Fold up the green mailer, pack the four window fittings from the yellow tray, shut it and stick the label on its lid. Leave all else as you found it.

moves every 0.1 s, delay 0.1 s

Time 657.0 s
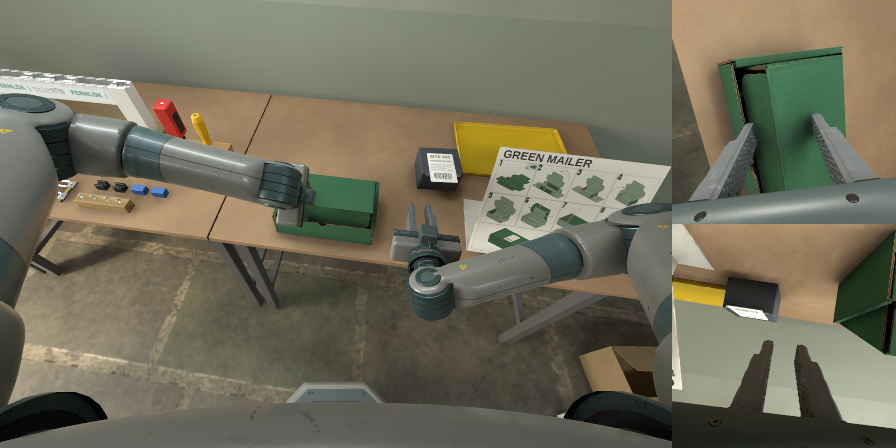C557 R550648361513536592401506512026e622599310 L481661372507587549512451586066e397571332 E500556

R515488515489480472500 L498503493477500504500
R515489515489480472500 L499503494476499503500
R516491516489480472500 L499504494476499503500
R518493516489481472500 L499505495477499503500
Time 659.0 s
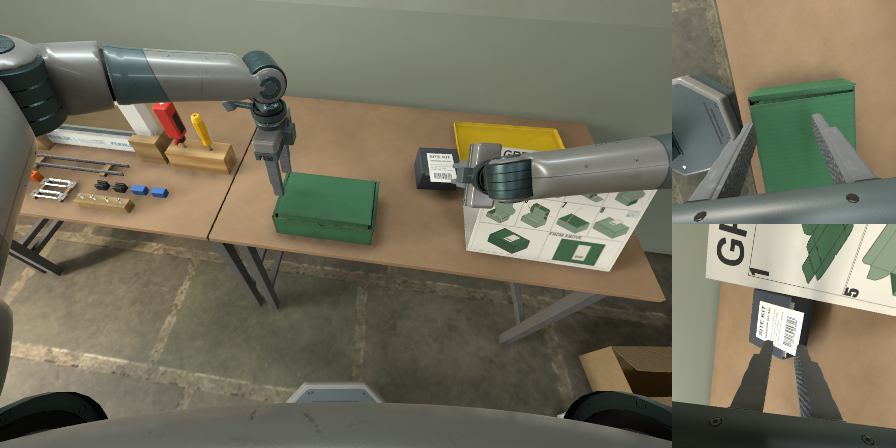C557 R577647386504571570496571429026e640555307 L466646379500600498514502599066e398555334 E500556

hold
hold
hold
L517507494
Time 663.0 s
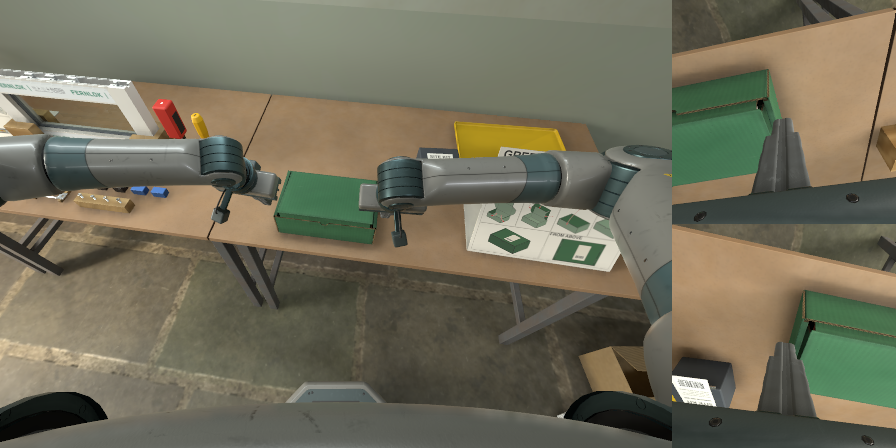C557 R530657361507590542401501512000e610588324 L457658371507591541401500517000e374576316 E500556

R488514501 L513512497
R490504500
hold
L502499499
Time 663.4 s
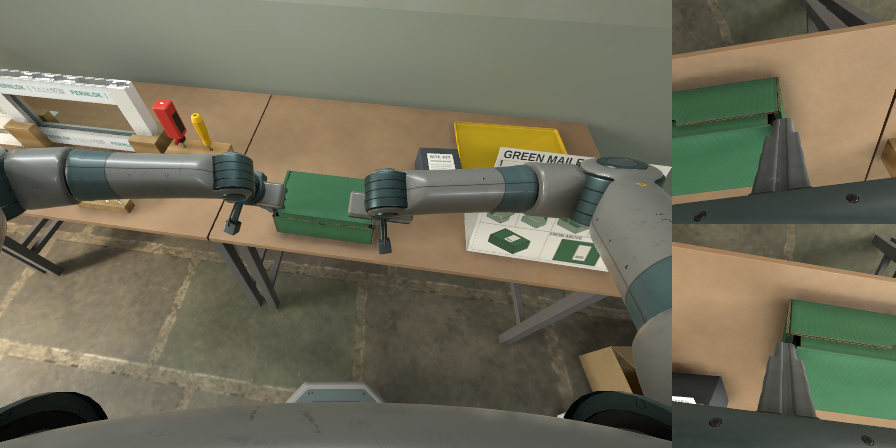C557 R526664361507591542401500515000e605593324 L459664371506591542401500515000e377580317 E500556

hold
hold
R498490500 L503490500
R498481502 L503480502
R498472504 L503471504
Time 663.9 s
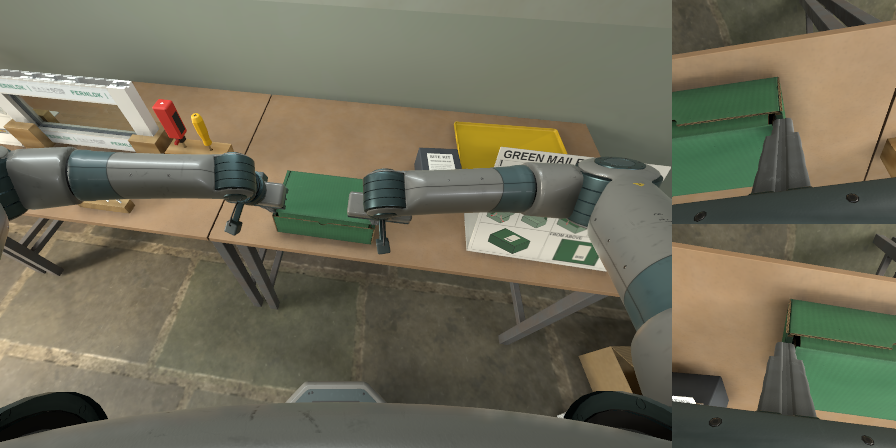C557 R526664361507591542401501515000e605593324 L459664371506591542401500515000e378580317 E500556

R499470506 L504469505
R499470507e502482507 L504469507
R500470510e502481507 L505470509e503481507
R500471512e502482506 L505471511
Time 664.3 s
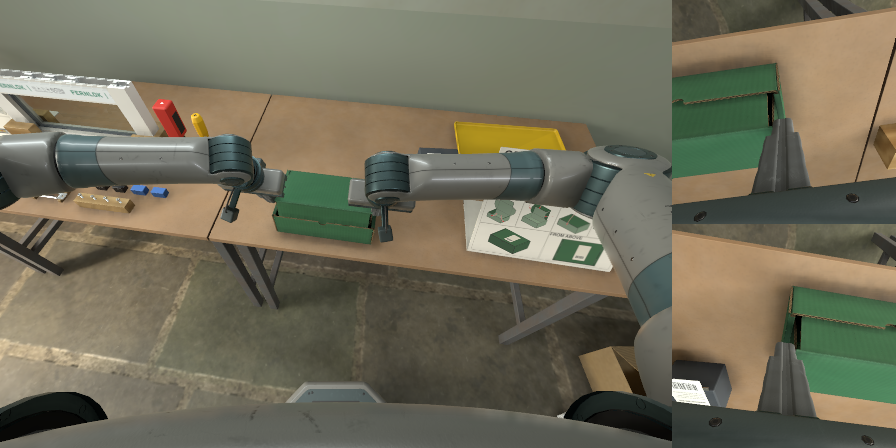C557 R526655363507591541401501515000e605588326 L460654373505591542401499514000e377575318 E500556

R500472513e502483505 L506472512
R501474515e502483505 L506474514
R501475517 L506475516
R501476518 L506476517
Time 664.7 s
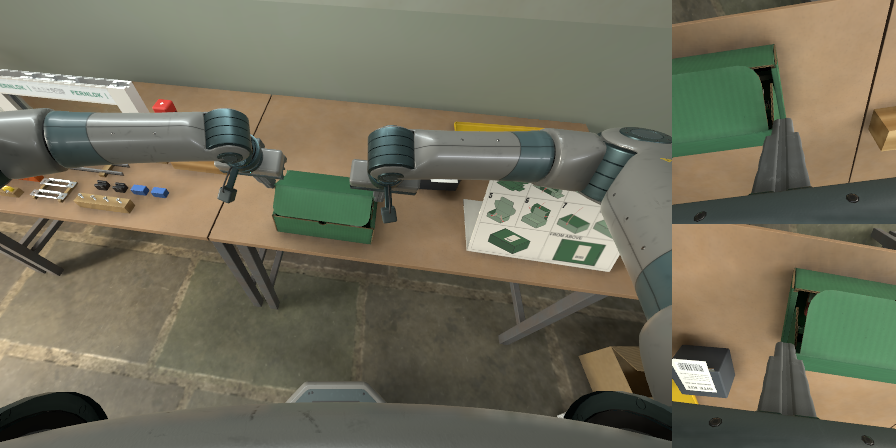C557 R527646367507591541401501515000e606582328 L460645377505591542401499514000e378569321 E500556

R501478518 L506477517
R500484513 L506483512
hold
hold
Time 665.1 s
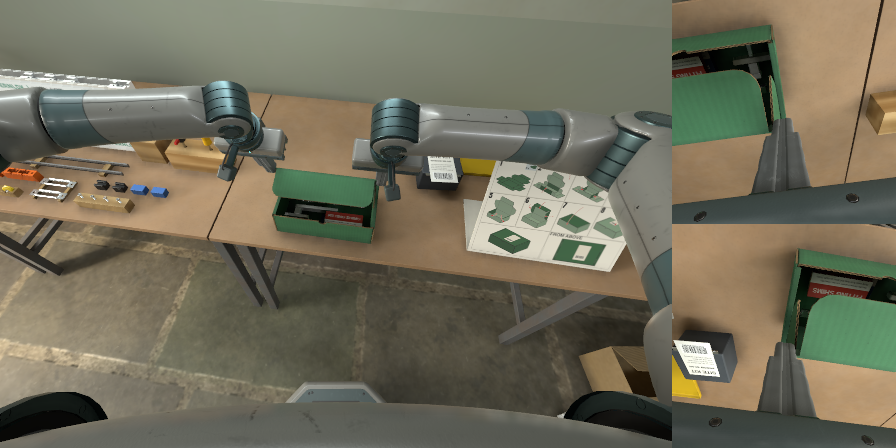C557 R527639373507591541401501515000e606577329 L461638383505591542401499514000e380564323 E500556

hold
R506500496504500501500 L494501495502501499500
R512503491508500500500 L486505490503501498500
R512509483515500498500 L482513477507501498500
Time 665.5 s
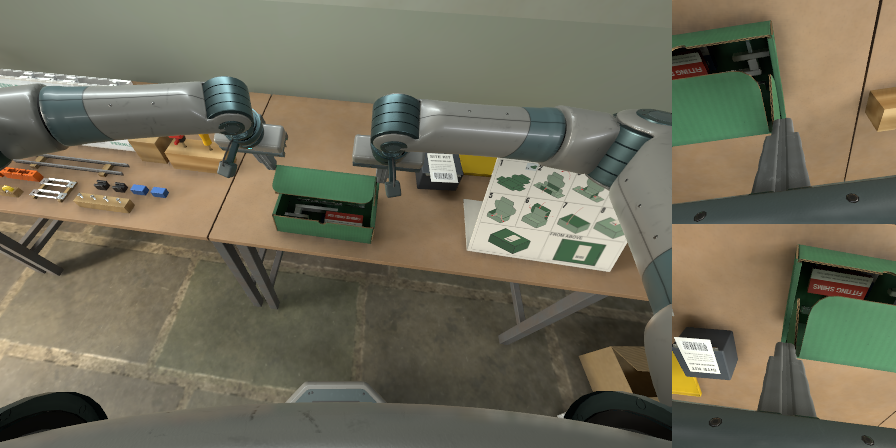C557 R528638374507590542401500515000e606577329 L461638384506590542401499515000e380564323 E500556

R505513478521500496500 L485518466510501498500
R498516475525501496500e490531494 L489522458512501498500e475525473
R495516475527501496500e482536495 L493523458512501498500e480527474
R494516474527501496500e478539495 L504523462511501498500e491530483
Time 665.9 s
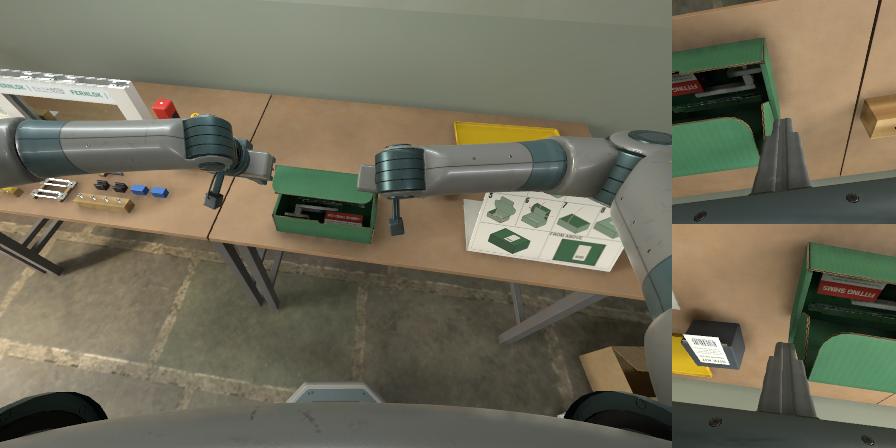C557 R530642368510579560401501515000e608584326 L456643374508586551401500516000e371570314 E500556

R494515474527501496500e474540494 L518523468509501498500e505533494
R495512478523501497500 L528518480506501499500
R497509482519501497500 L532512490
R497507485515500498500e487532487 L532508497
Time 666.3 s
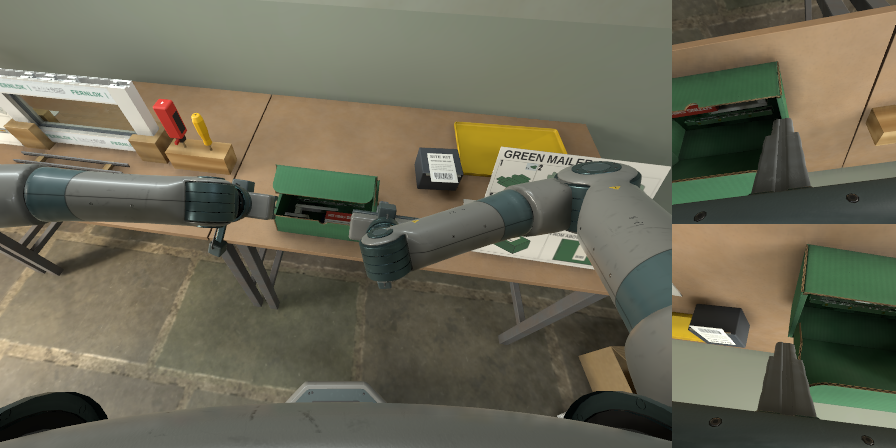C557 R528648359514557581401500516000e601597324 L460651363511579560401500517000e371581311 E500556

R495508486514500498500e495550470 L530506499
R486509492513500498500e491558463 L522504499
R479509498513501498500e482554465
R480505501510501498500e482534479
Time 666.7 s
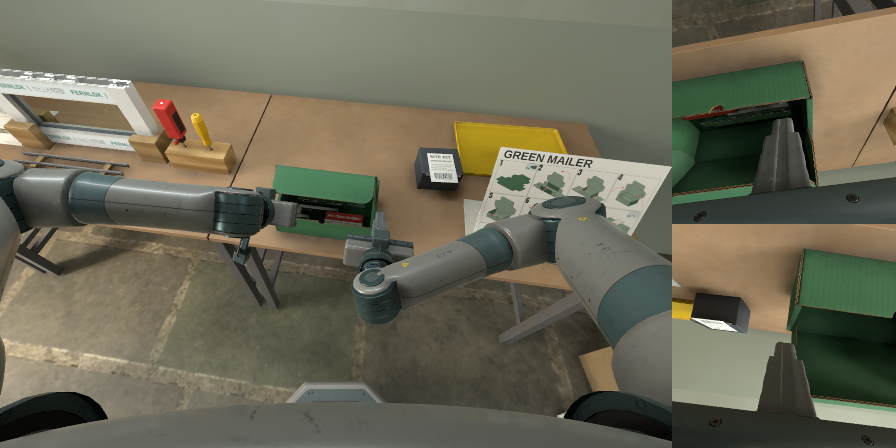C557 R526651355515542590401499517000e597612316 L469654363510579561401500517000e379586316 E500556

hold
hold
hold
hold
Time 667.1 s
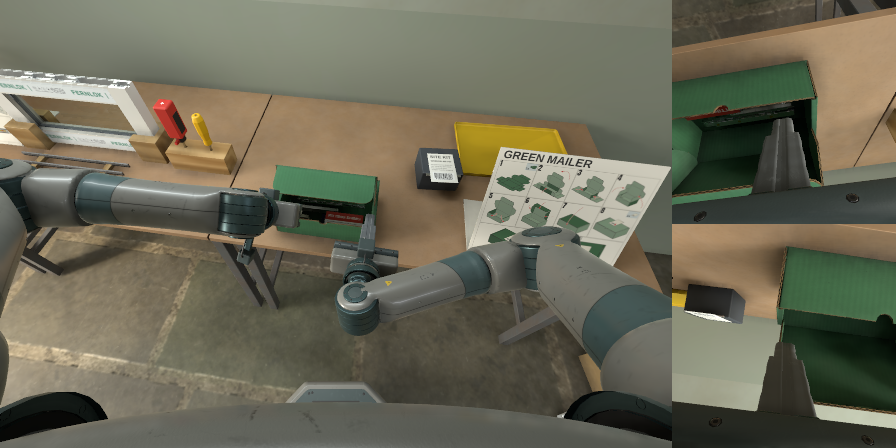C557 R521653356517534593402500518000e592621311 L470654363511579561401500517000e380586317 E500556

hold
hold
R500499500500500500532 L500499499500500500536
hold
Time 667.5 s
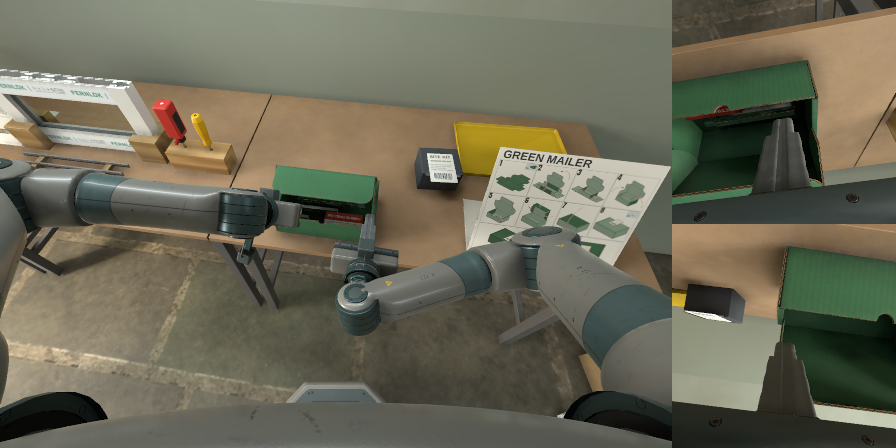C557 R521653356516534593402500517000e592621311 L470654363511579561401500517000e380586317 E500556

hold
R500499499
R501502506500499500500e505502496
R504508520e512504492
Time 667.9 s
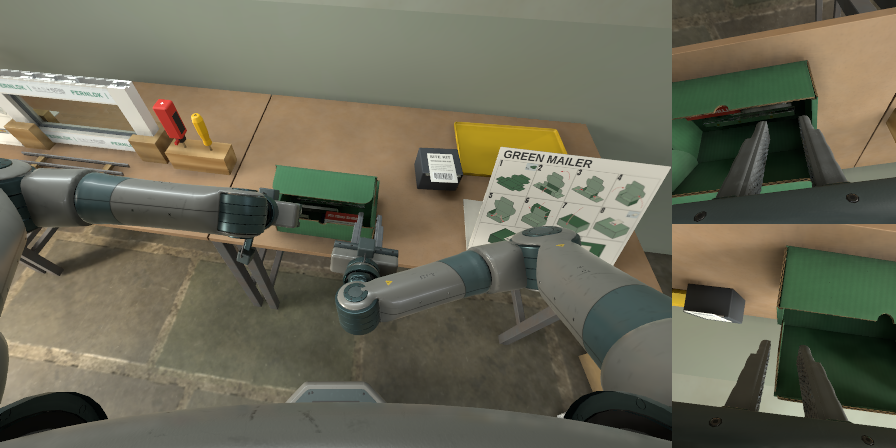C557 R521653356516534593402500517032e592621311 L470654363511579561401500517036e380586317 E500556

R508513533500498499500
R509515540501498499500
R510515542501498499500
R509515542501497500500e509489506
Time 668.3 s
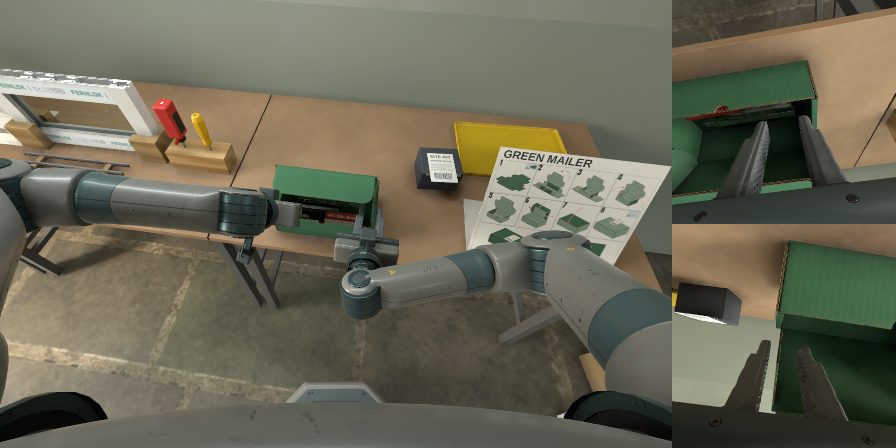C557 R523656365515533593401501516032e596621309 L470654363511579561401500517036e380586317 E500556

R508512535e507489506
R505507521
hold
hold
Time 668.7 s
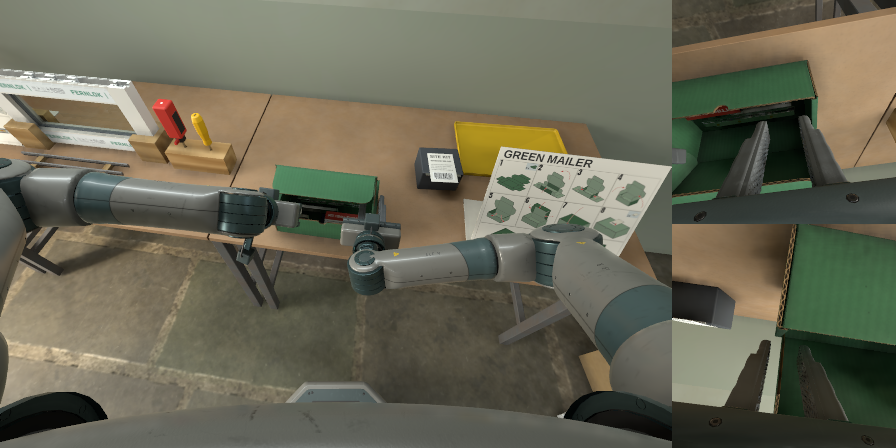C557 R525661378514532594401501514032e598618311 L470654363511579561401500517036e380586316 E500556

hold
R500499499500500500468
hold
hold
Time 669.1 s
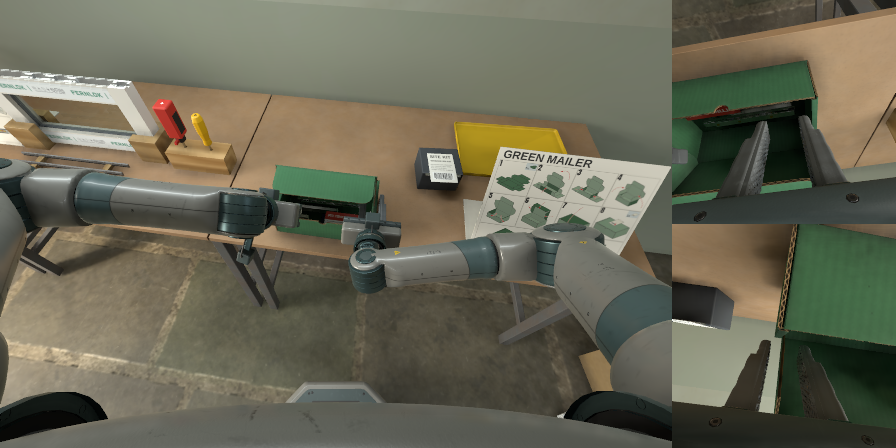C557 R525661378513533594401501514020e598618311 L470654363511579561401500517036e380586317 E500556

hold
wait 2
R500499499499500500500 L501501501
R499495501494502503500 L502512509
R498491502488504505500 L504525519
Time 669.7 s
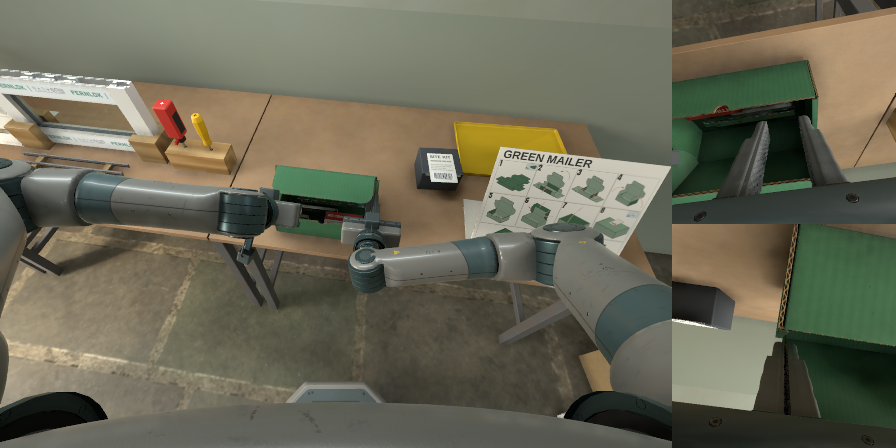C557 R525661378514533593401501514002e598618311 L470655363511579561401500517036e380586317 E500556

R498491502489504505500 L506535526e513513504
L507538530e516513505
L506538530e517513505
L506536528
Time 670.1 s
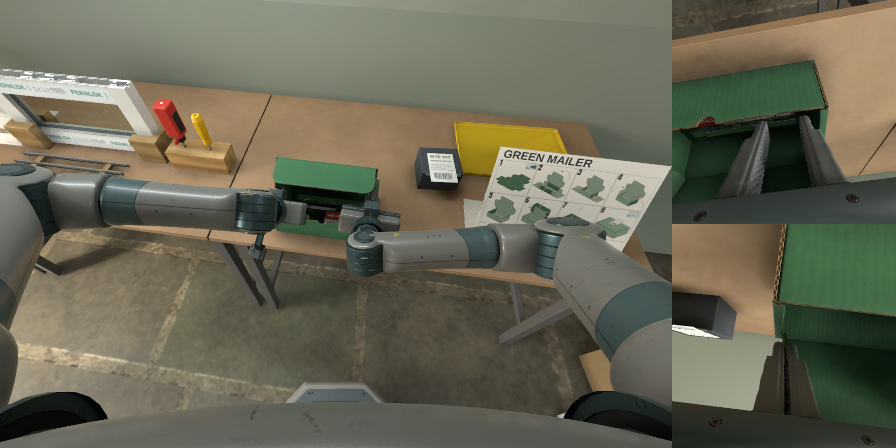C557 R525659379516544589402498518002e598616313 L472666372510579560401500517036e384590317 E500556

L505530523
L504523518
L503518514
L503515511
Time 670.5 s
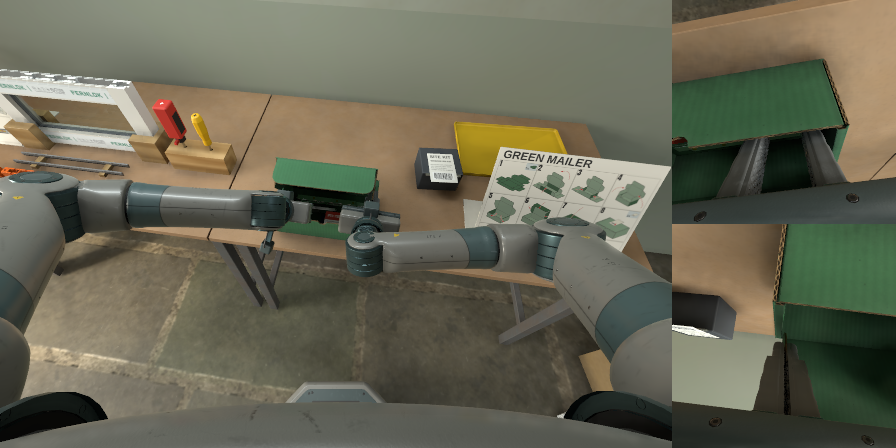C557 R525659379516544589402498518002e598616313 L474677380510579560401500517036e389595318 E500556

L505510507
L508505502
L509501499
L511499497
